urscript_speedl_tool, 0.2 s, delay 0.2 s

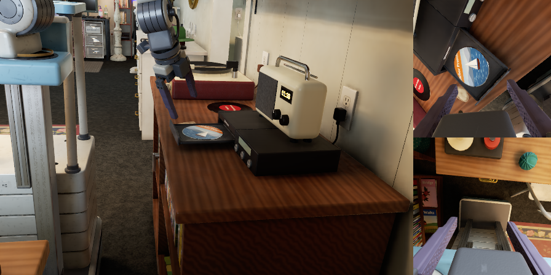R -491 71 581, 0 100 0, -98 0 -18, 80. L -44 253 911, 27 88 39, -50 47 -73, 79. Camera 383, 2 35 94, 100 -6 0

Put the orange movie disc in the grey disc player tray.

speedl(in_tool([0.007, 0.011, 0.003, 0.01, -0.01, 0.00]), a=5) # right
rq_move(0) # right
speedl(in_tool([-0.004, 0.014, -0.033, -0.02, 0.01, 0.01]), a=5) # left
rq_move(2) # left
